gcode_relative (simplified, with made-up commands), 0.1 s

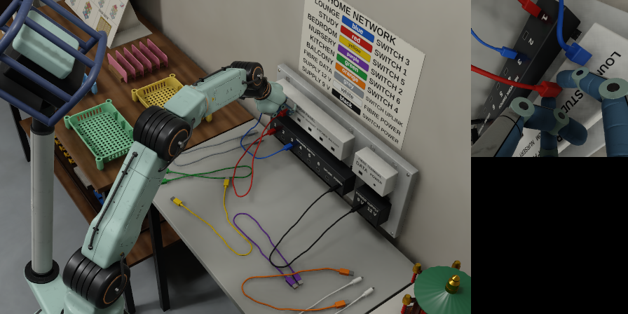R 673 201 230, 59 3 -81, 80 8 59, 27, tips 0 28 102, 23 4 143, -12 5 144. Base. Camera -269 -919 1465, 40 59 -70, 83 -56 1

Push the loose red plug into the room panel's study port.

G91 G1 X-7.0 Y0.7 Z-0.8 A0.3 B-0.3 C-1.1 S33.0
M100 (middle) -7.9 -3.0 0.6
